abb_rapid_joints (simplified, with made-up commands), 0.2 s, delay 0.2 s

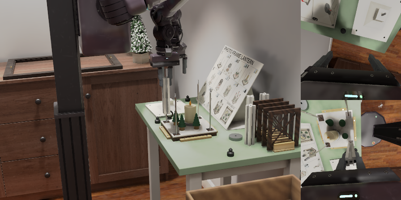R joints 108 1 -115 121 -60 3 115, 284 24 192, 0 0 -100, -100 -2 0, 25. L joints 98 71 -122 105 -66 -4 46, 412 375 136, 0 0 -100, -97 -23 0, 110. Torso joints 814. Base. Camera -124 -1646 682, 19 93 -31, 98 -21 -4
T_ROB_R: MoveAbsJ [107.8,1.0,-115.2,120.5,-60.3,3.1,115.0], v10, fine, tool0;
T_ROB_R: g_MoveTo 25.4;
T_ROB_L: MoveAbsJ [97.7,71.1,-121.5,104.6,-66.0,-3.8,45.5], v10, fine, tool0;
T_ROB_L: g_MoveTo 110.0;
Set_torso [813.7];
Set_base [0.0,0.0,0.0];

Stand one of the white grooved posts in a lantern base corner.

T_ROB_R: MoveAbsJ [103.0,-0.9,-119.5,117.5,-58.0,-1.8,113.1], v100, fine, tool0;
T_ROB_R: g_MoveTo 0.0;
T_ROB_L: MoveAbsJ [97.7,71.1,-121.5,104.6,-66.0,-3.9,45.5], v10, fine, tool0;
Set_base [0.1,-0.1,0.0];
